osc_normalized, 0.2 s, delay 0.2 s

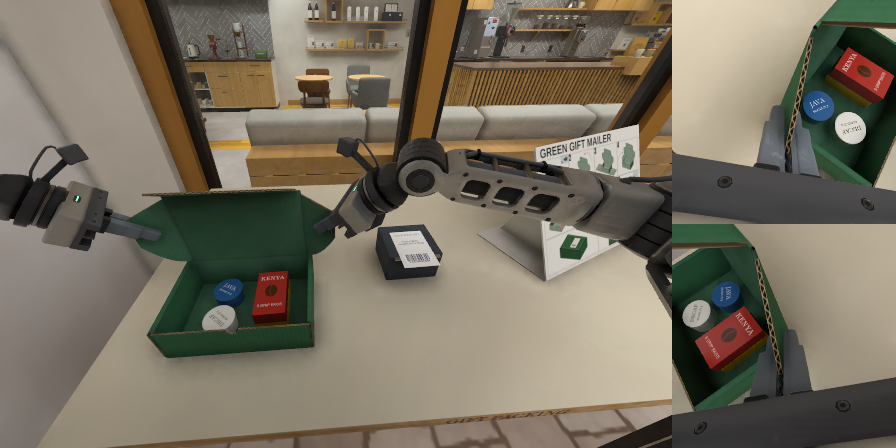R 489 -119 170, 48 55 -68, 77 -64 3, 2. L 562 178 170, 18 -71 -68, -98 -22 -3, 2. Base. Head -18 37. Camera 123 -27 454, 76 -25 -60, -31 -95 0

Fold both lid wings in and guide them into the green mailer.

[-0.023, 0.030, -0.001, 0.009, -0.008, -0.223, 0.99, -0.032, -0.012, -0.001, -0.010, -0.003, 0.218, 1.00, 0.000, 0.000, 0.000, 0.000, 0.000]
